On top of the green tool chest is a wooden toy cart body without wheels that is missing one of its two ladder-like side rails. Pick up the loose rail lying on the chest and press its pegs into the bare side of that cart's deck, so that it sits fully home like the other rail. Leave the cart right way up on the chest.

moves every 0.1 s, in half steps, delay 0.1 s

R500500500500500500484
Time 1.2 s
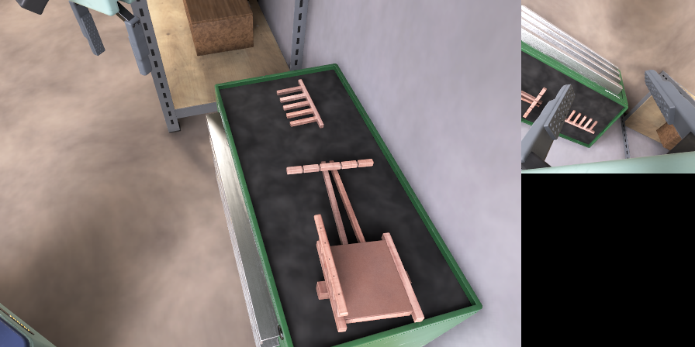C554 R450585360500600500414500551080e433436332

R504502501501496499500
R510506504500490497500
R520514508501480493500
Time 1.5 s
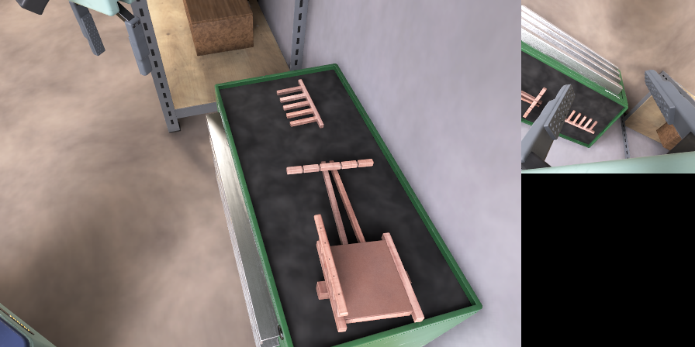C554 R450585361500600500413500550080e433436332

R530526515500466489500
R544536521501452484500
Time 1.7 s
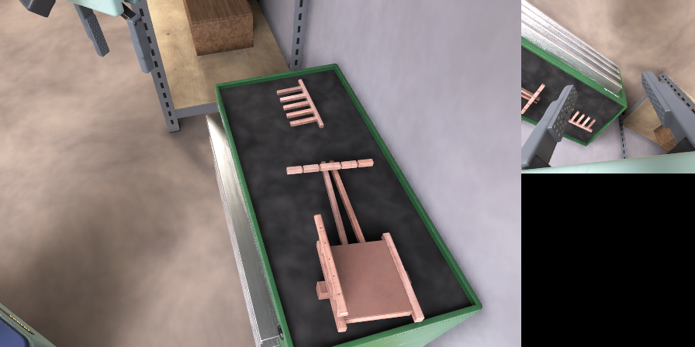C554 R452586361502600501410502544064e433438334

R554544528500442480500
R562550531498434479500
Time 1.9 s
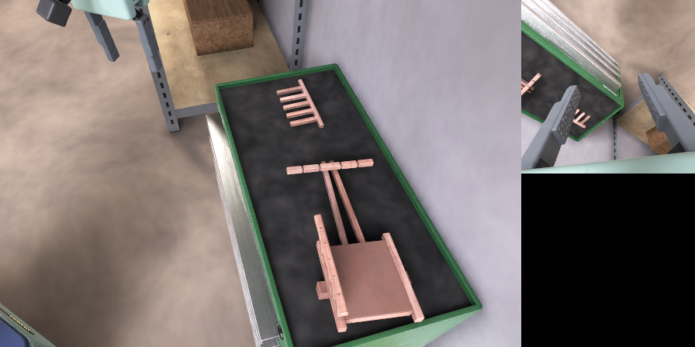C554 R455589363506600501406505534064e433440335

R565552533496432476500
R567552532494430475500
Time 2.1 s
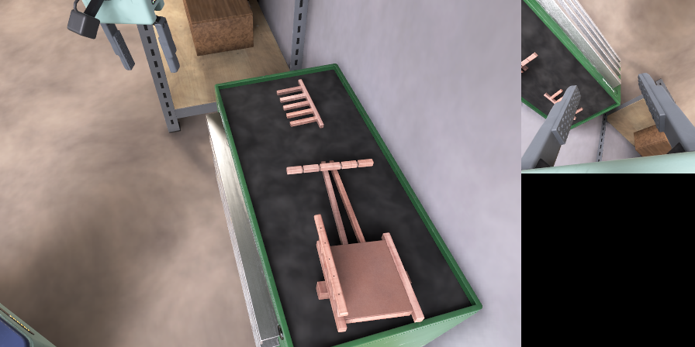C554 R462595366513599503401513510064e432447341

R567552532493430473500
R565550533490430473500
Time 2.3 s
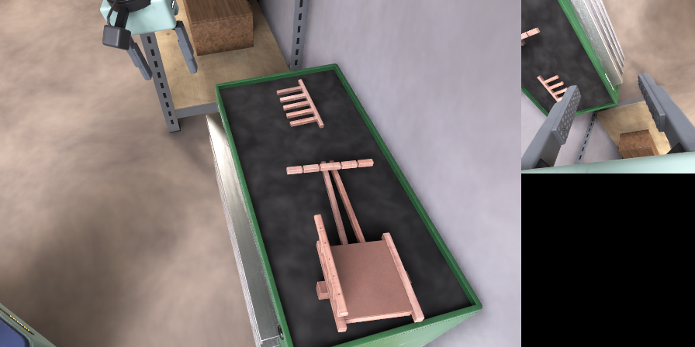C554 R466598368518598504402518494064e431450344

R568550533488432472500
R567550535486432472500
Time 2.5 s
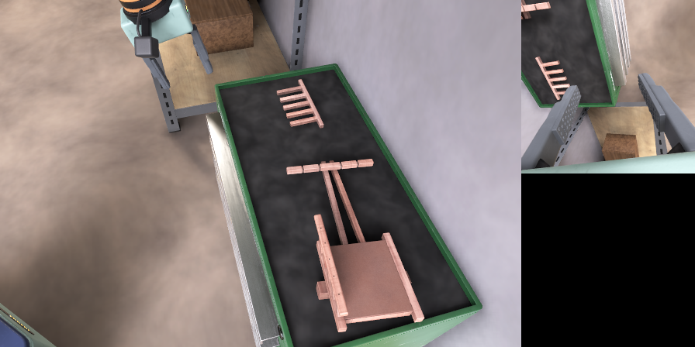C554 R474604372526596506409527467064e426460353

R567550532483432472500
R567550532480434469500
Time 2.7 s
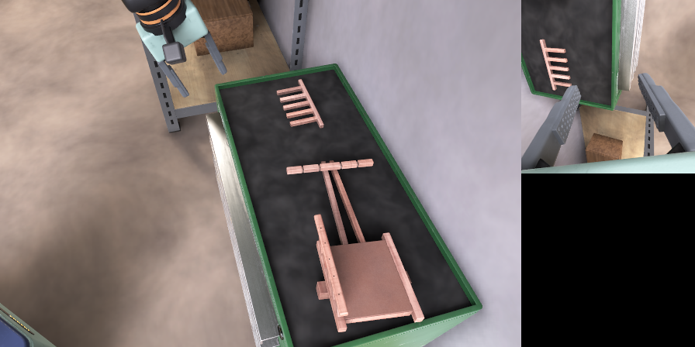C554 R479609375533594508420532449064e421468360

R567550532479436468500
R565548536476436468500
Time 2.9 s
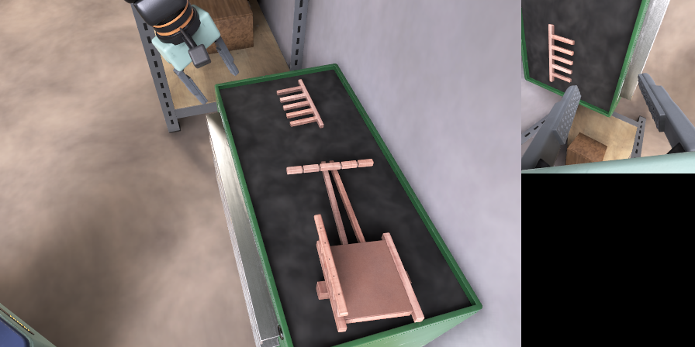C554 R484612376537592509431534436064e418473363

R568548536474436469500
R567548535471438469500
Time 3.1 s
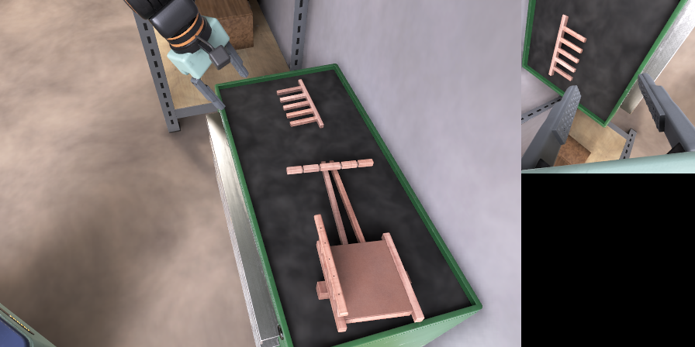C554 R491618380545588511453534418064e408490370

R567548535470440468500
R567548535469440466500
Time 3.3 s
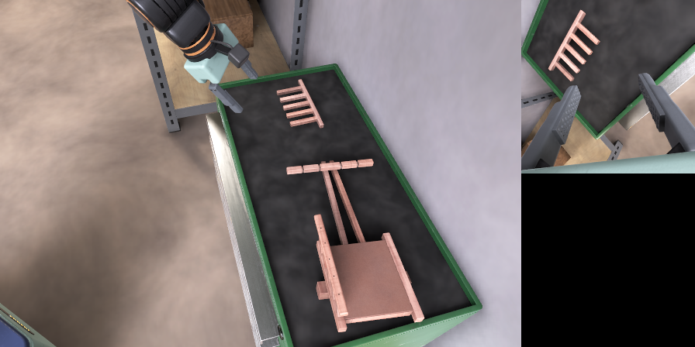C554 R496621382549586512468531410064e406496370

R565548533467442465500
R560546531467446468500
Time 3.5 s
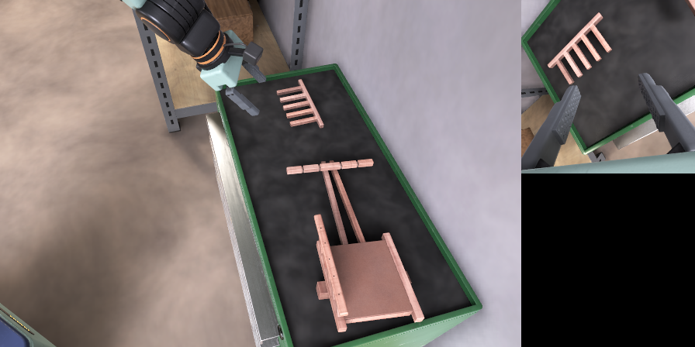C554 R503626386557581514493522403064e402513368

R550540529471454472500
R540530522477464478500
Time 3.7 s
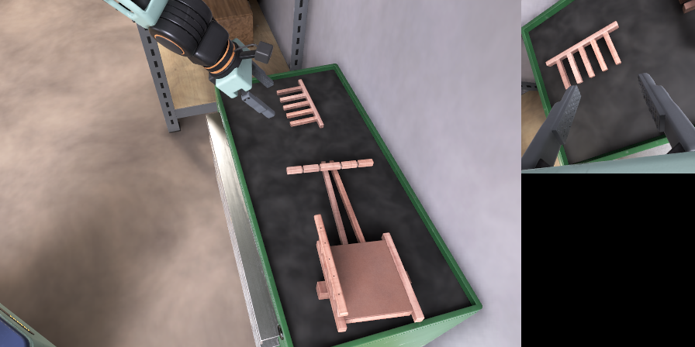C554 R507630388561578515506514401064e402519366

R528522517483476483500
R518512510490486490500
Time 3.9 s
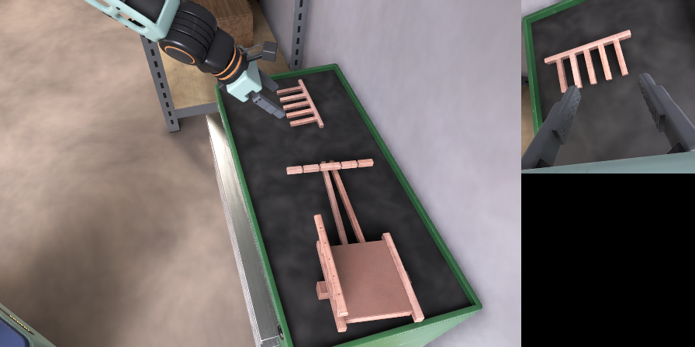C554 R511633390564575517519505402064e403525363

R509504506497494494500
hold
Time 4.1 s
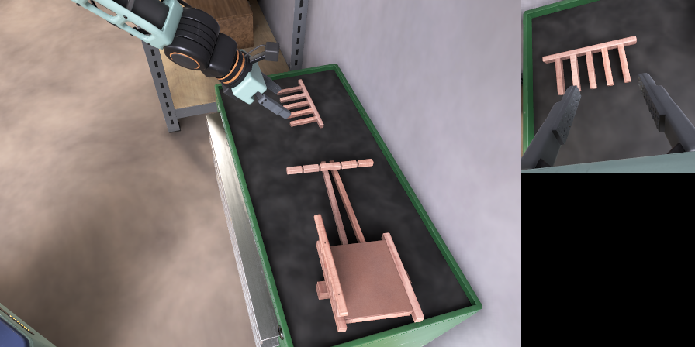C554 R513634391566573517525500403064e405528360

hold
hold
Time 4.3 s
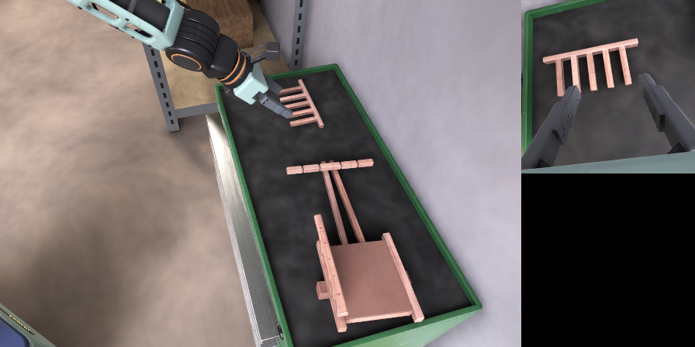C554 R513634391567573518525500403064e404529360

R501500499
R503506500
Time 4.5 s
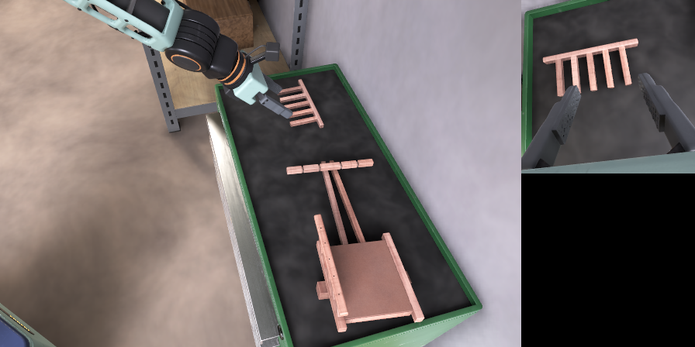C554 R513634391567573518525500403064e404529360

R506512500
R509524503
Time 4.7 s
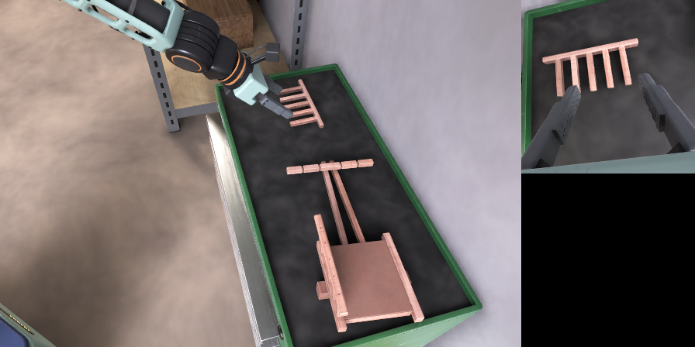C554 R513636391567573517525500403064e405530359

R510532504
R510538504499498501500
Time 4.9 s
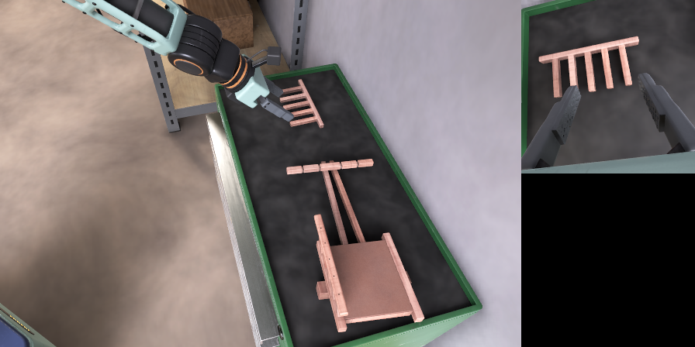C554 R514638392567573517525500403064e410530357

R513532504
R513524507500500500500
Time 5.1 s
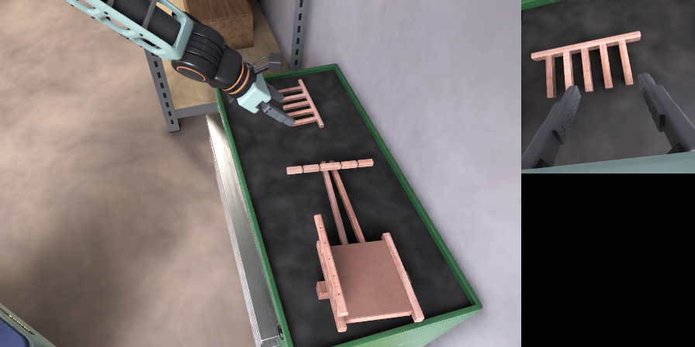C554 R515642392566573517526499403064e417530351

R514516506
R509514503
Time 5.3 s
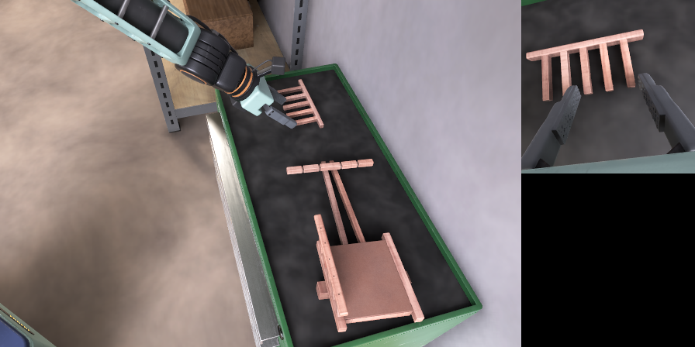C554 R516643392566573517526499403064e419530349

R507510499
hold
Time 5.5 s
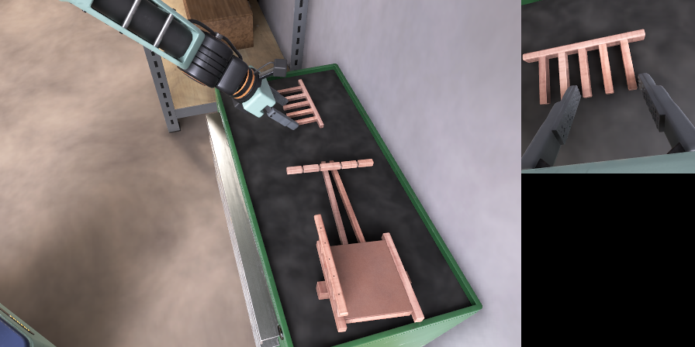C554 R517644393567573517525500403063e422534344

hold
R501502499500500500487
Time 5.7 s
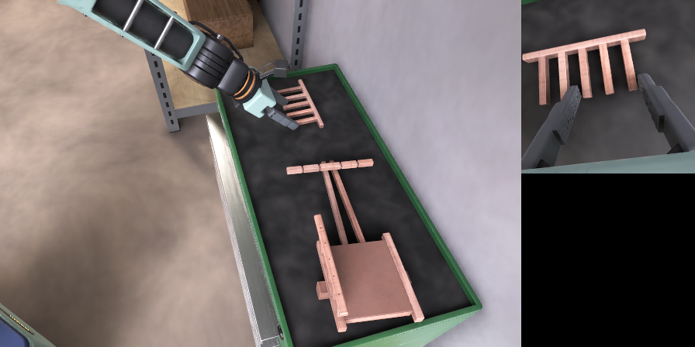C554 R517644393566573518526500403063e422534344

hold
hold
hold
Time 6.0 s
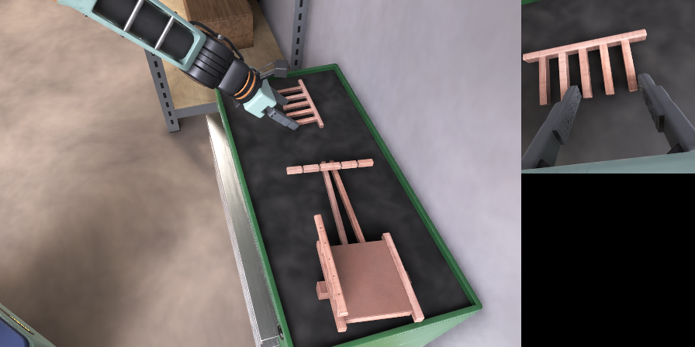C554 R517644393566573518526500403063e422534344

hold
hold
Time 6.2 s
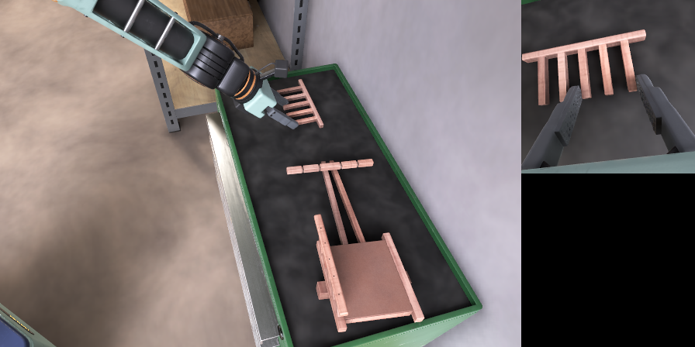C554 R517645393566573518526500403058e422534343

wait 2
R497496500
R494492497
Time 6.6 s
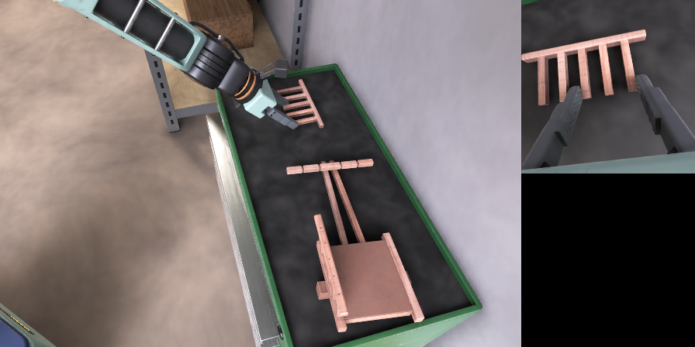C554 R517645393566573517525500403058e422534343

R484494493500498500500
R483490486
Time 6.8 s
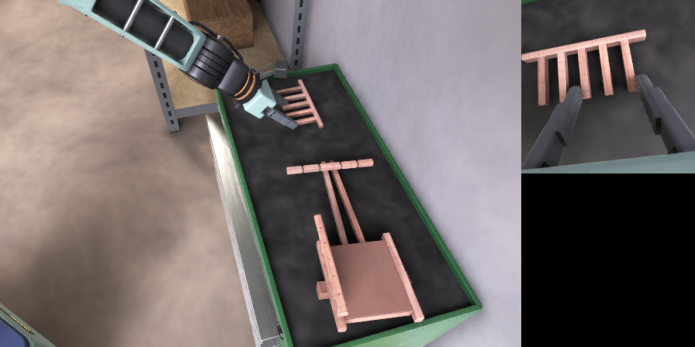C554 R517645392566573518526500403058e422533345

R480498472499502501500
R484492470
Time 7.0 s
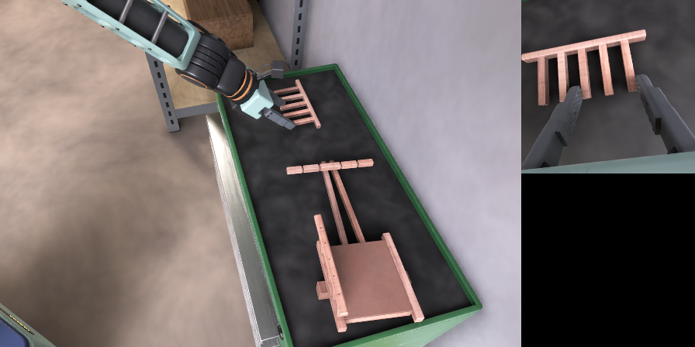C554 R515644392566573518527500404058e417532349

R483484478500502500500
R479480482e420524533
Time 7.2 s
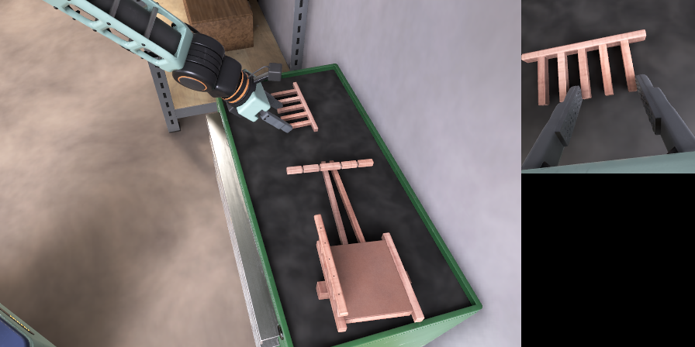C554 R513644388565574517525500403058e407535355

R474484480e437510530
R471492472e452500526
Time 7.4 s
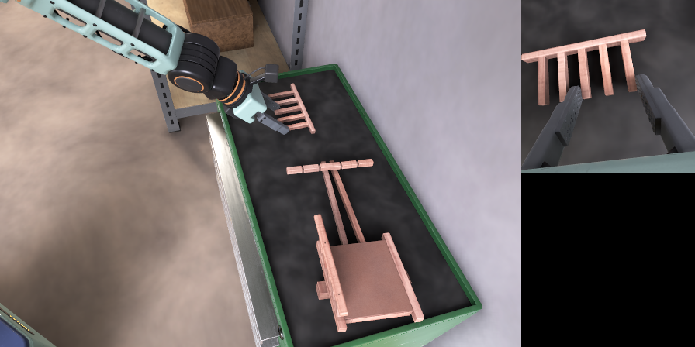C554 R511642387566573518526500403058e401536357

R467498468e454502522
R464498465e452502520
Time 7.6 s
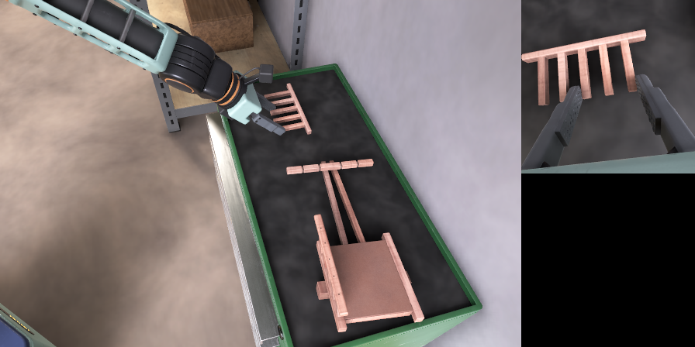C554 R509642385566573518526500403058e399536359

R451502452500498500500e445502522
R442506443e439504522
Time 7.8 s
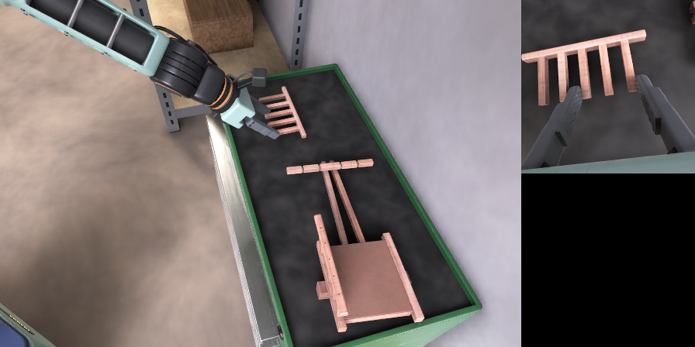C554 R505641381566573518526500403058e392537361

R449510450e453502516
R466514464e476502507
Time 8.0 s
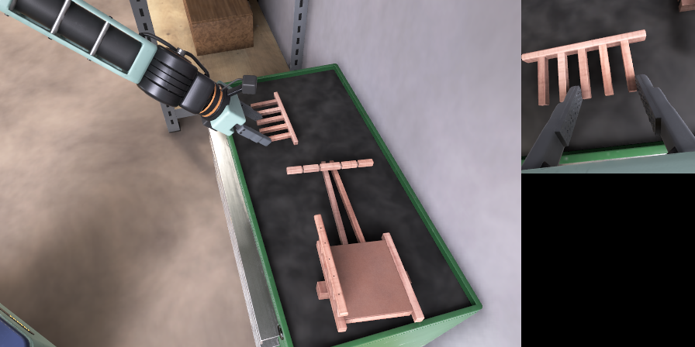C554 R500642376566573518527500404058e387537363

R484516482
R493512493
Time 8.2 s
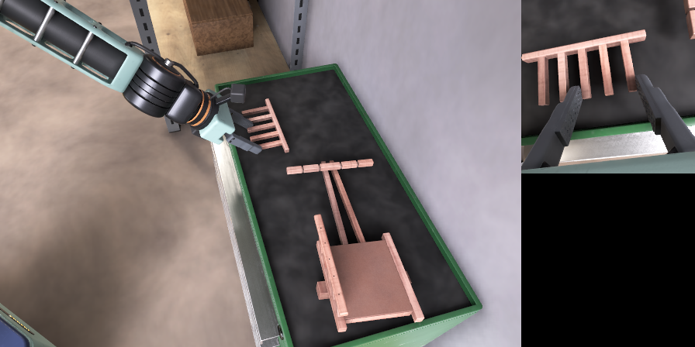C554 R497643373566573518527500404058e386537363

hold
hold
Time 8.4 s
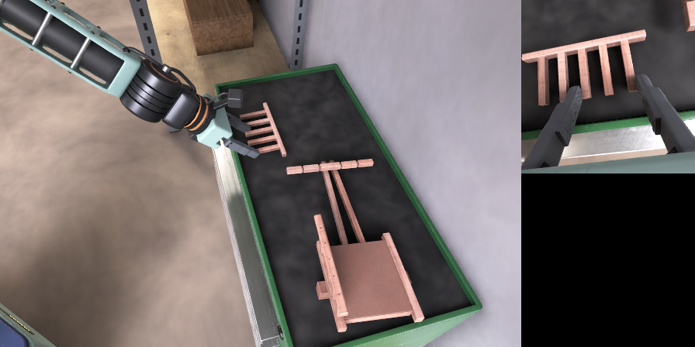C554 R497644373566573518527500404058e386538363

hold
R500500500500500500510
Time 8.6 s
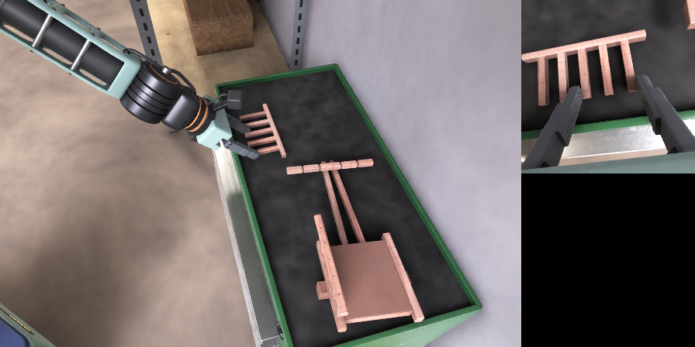C554 R497645373566573518527500404058e386538363

R500500500500500500506
hold
hold
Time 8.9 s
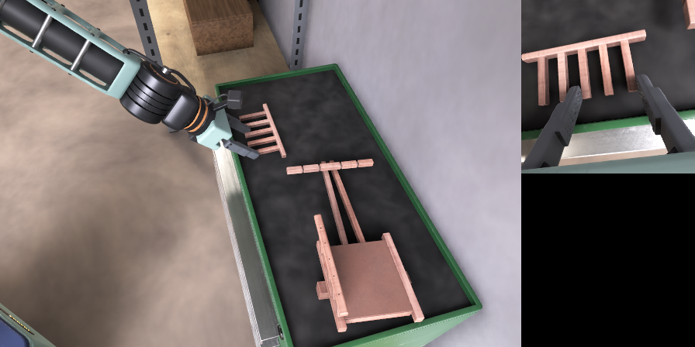C554 R497645373566573518527500404059e386538363

hold
R501502504
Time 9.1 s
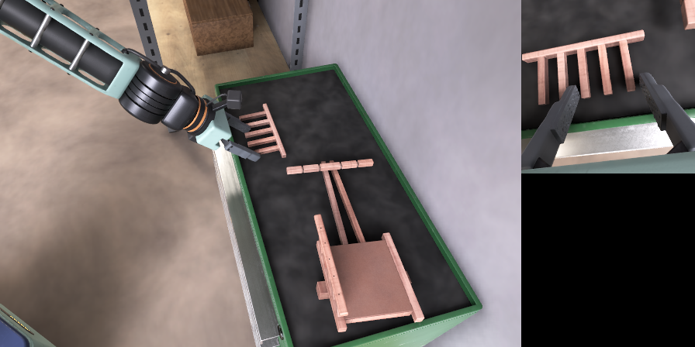C554 R496644373566573518527500404063e385538363

R501498501
R501494501
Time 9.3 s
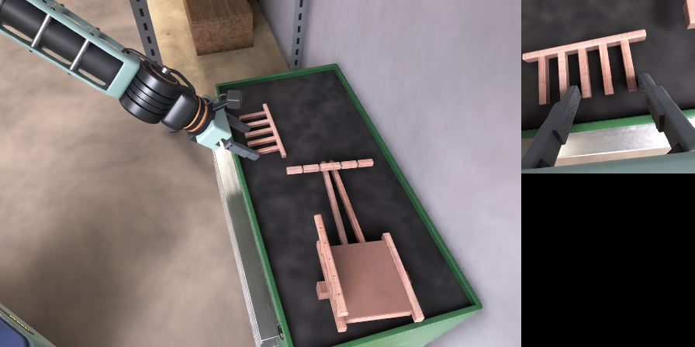C554 R496644373566573518527500404063e386538363

R501488501499500501500e514474511
R501478501499500504500e524454518
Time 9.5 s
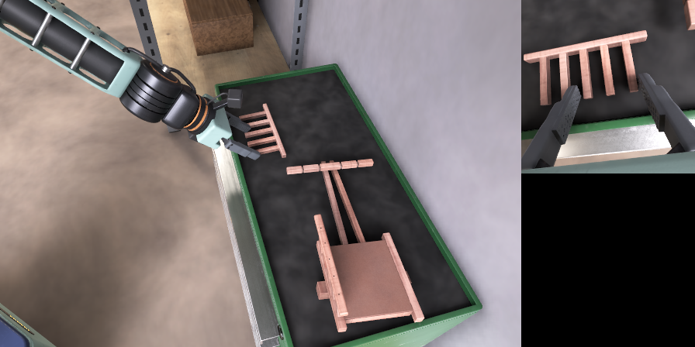C554 R497644373566573518527500404064e386538363

R503474503497500509500e543434522
R506478506496502518500e574414516
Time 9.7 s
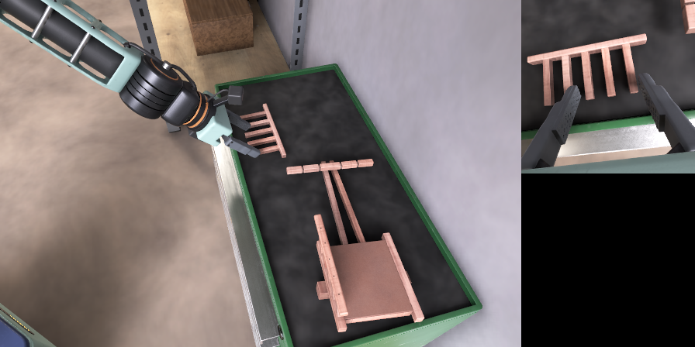C554 R497641373564574518527500404064e389532366

R507486510493502527500e612394503
R510492513490502533500
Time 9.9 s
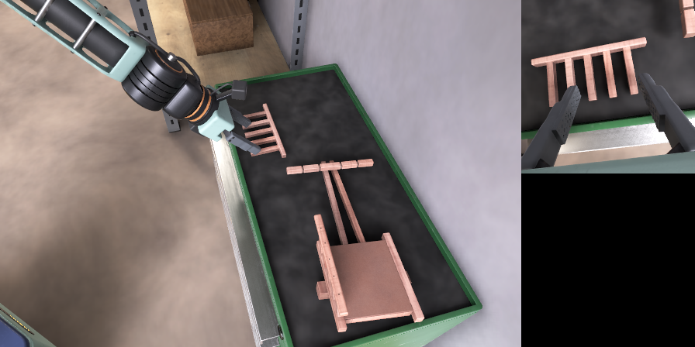C554 R497640373561578517526500403064e392528366

R507496515492500534500
R506500514492500531500
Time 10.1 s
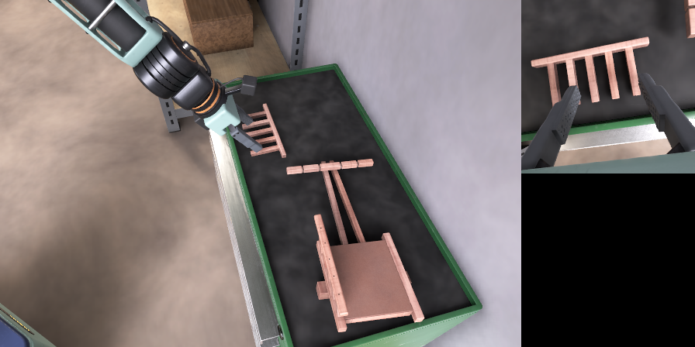C554 R498640374553584514525500403064e403518366

R509496517493498527500
R511494517495498523500
